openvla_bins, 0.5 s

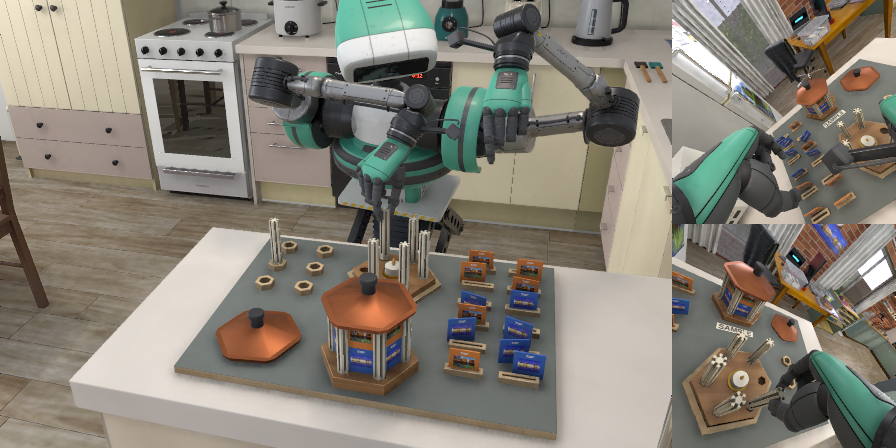R 90 -24 1268, -1 87 49, -74 32 -59, 5, tips 21 31 124, 20 58 126, 6 45 63, -10 43 56, -22 41 51. L 276 -131 1142, 5 88 47, 32 -46 83, 29, tips 15 -16 124, 15 -77 126, 6 -43 74, -10 -40 66, -22 -39 60. Base. Camera 718, -3 -88 -47

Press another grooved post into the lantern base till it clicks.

128 136 132 128 128 128 0 128 128 128 128 128 128 128 128 128 128 128 128 128 128 128 128 128 128 128 128 128 78 128 128 128 128 128 128 128 128 128 128 128 128 128 128 128 128 128 128
